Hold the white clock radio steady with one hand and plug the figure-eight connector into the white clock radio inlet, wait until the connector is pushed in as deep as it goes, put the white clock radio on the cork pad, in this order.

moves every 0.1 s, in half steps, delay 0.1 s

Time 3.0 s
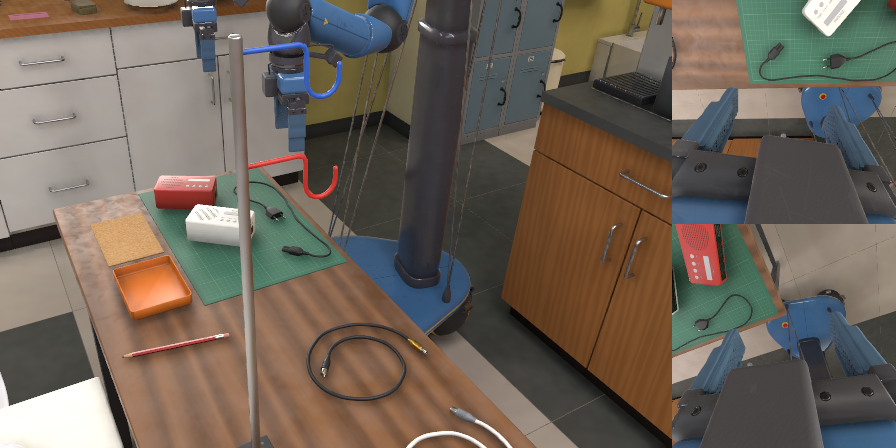C533 R430622607500600500470500596094e480579667 L482627519500600500471500596094e527592581

hold
B501501504
B504502513
B509504525
L499502497 B513507537
B516509548
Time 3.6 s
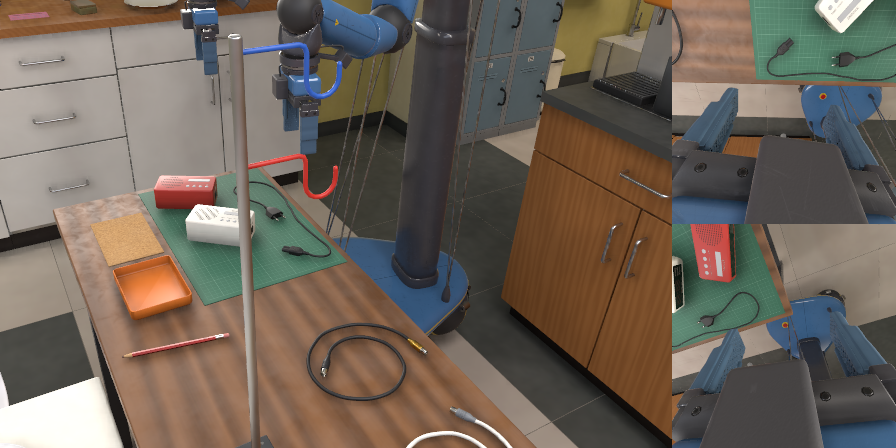C533 R431622599500600499465501594094e478579663 L488627514500600500465500594094e529592578

B519511557
B522512565
B524514570
B524514572
R502498501 B524514573
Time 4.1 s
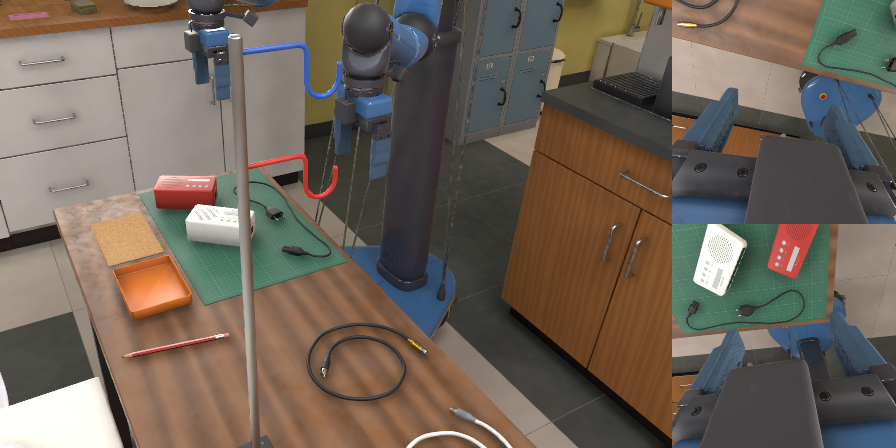C533 R441622561500600500444500583094e472579637 L517627493500600500444500583094e541592566

B523513573
B522513568
B520512562
B518510554
B515508544
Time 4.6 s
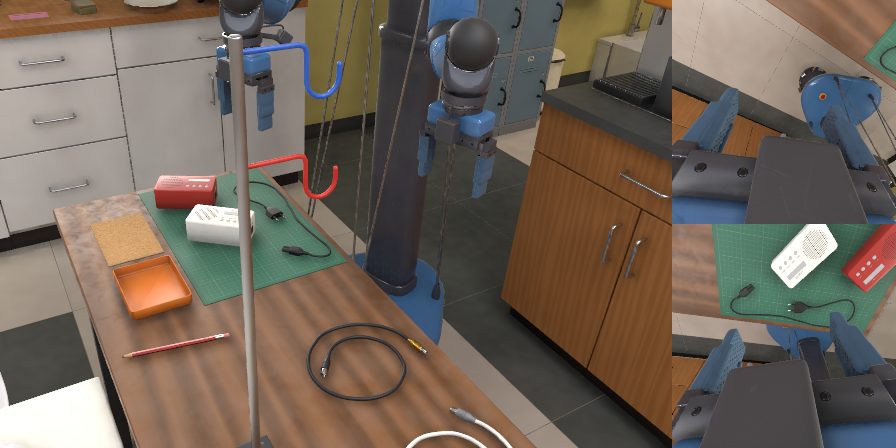C533 R463622525500600500424500565094e473579605 L554627479500600500424500565094e558592556

B511506533
B507503520
B503501508
hold
hold
